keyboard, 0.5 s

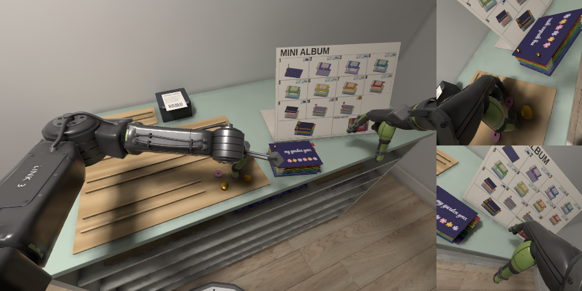R 412 379 379, 0 100 0, -9 0 100, 96, tips 15 -11 123, 24 104 125, 7 106 126, -10 40 66, -21 39 59. L 63 474 362, -1 100 -1, -31 -1 -95, 21, tips 17 -22 107, 17 -72 107, 6 -44 74, -10 -40 66, -22 -39 60. Base. Head 6 46. Camera 1276, 0 72 70, 100 0 0

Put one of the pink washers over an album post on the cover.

R> a1 r1 L> x7 thumb -1 -5 0 index 2 5 0
